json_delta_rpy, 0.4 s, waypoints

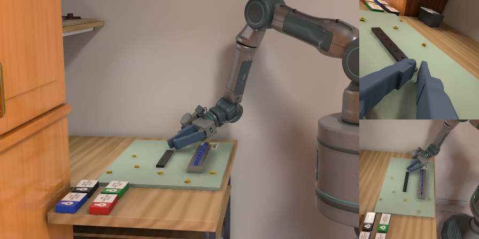R 671 -12 40, 51 77 -37, 85 -53 5, 8. Base. Camera -243 1725 536, 44 -87 -21, -89 -45 -1

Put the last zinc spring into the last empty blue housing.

{"arm": {"position": {"x": -0.2, "y": 0.1, "z": -8.2}, "grip": 0.10}, "base": {"forward": 0.0, "left": -0.2, "turn_left": 0.0}}
